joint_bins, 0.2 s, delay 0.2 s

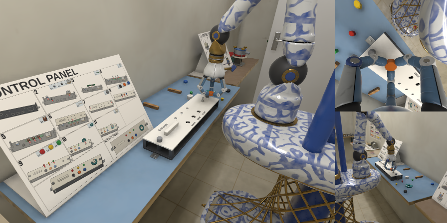R joints -12 1 -17 144 -1 35 -113, 318 -24 78, 0 -1 -100, -32 95 -1, 21, tips 0 -19 132, 16 8 132, -16 9 131. Torso joints 527. Base. Camera 72 783 433, 44 -76 -48, -86 -51 3

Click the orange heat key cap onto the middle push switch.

107 137 148 120 126 126 157 11 128 128 128 128 128 128 128 128 128 128 128 128 128
